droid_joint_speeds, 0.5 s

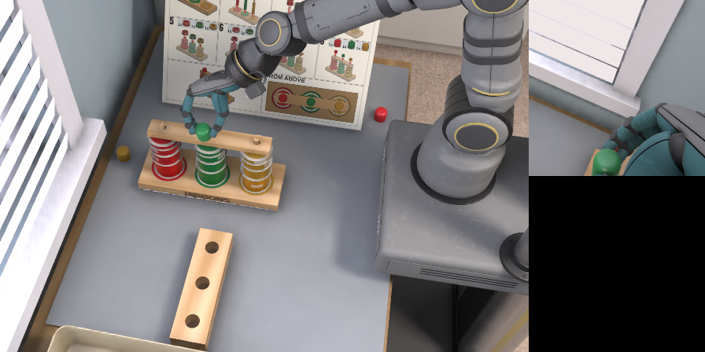R joints 5 4 2 124 50 19 -28, 493 55 975, 5 40 -92, 99 -16 -1, 20, tips 13 22 104, 20 55 105, 5 54 105. Torso joints 526. Base. Camera 296 720 1848, 8 -56 -83, -99 -16 2

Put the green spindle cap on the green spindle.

[0.55, 0.39, 0.14, -0.18, 0.45, 0.67, -0.80, 0.94, 0.000, 0.000, 0.000, 0.000, 0.000, 0.000, 0.000, 0.000, 0.000, 0.001, 0.000, 0.000, 0.000]
